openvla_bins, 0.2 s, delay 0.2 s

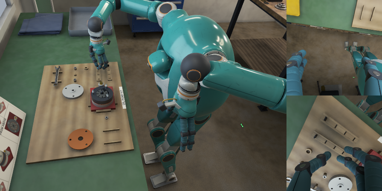R -243 -164 1208, -8 71 70, 74 51 -44, 21, tips 0 -16 145, 12 31 146, -12 13 146. L 108 100 710, -8 72 69, -28 -68 68, 126, tips 0 75 145, 12 -74 147, -12 -74 147. Base. Camera 822, 7 -72 -69

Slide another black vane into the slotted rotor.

125 120 144 129 119 120 42 128 128 128 128 128 128 128 128 128 128 128 128 128 128 128 255 128 128 128 128 128 128 128 128 128 128 128 128
